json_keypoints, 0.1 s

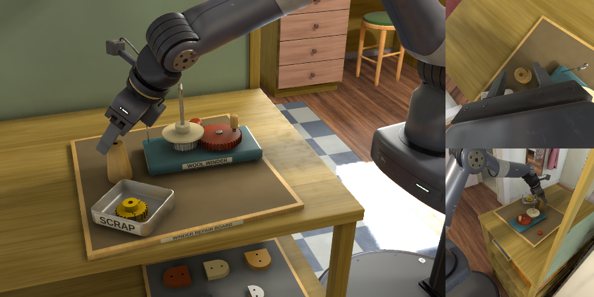R 732 -107 94, 44 -39 -81, -65 -76 1, 58. Base. Camera 846 663 499, -34 -80 -50, -92 40 -2
{"arm": {"points": [679.5, -60.2, 191.6, 757.8, -77.2, 94.1, 707.2, -136.3, 94.8]}, "base": [0.0, 0.0, 0.000]}

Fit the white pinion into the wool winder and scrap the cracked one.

{"arm": {"points": [679.4, -60.2, 174.9, 757.9, -77.0, 77.5, 707.2, -136.2, 78.2]}, "base": [-0.2, -0.2, 0.000]}
